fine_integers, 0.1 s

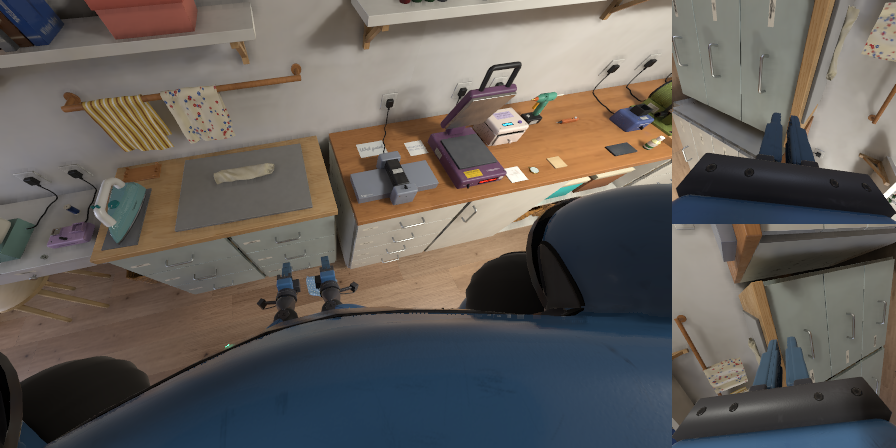R 383 -40 884, 90 -5 -44, -44 3 -90, 12. L 391 107 884, 90 -5 -44, 44 -2 90, 12. Base. Camera 90 -15 1719, 47 -11 -88, -23 -97 0
38327,-3983,88369,-14942,15896,-9880,1183,39118,10698,88406,15625,14878,9303,1157,0,0,0

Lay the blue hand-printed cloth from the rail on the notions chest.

38496,-3973,88282,-14960,15911,-9868,1183,39290,10702,88318,15639,14893,9286,1157,0,0,0
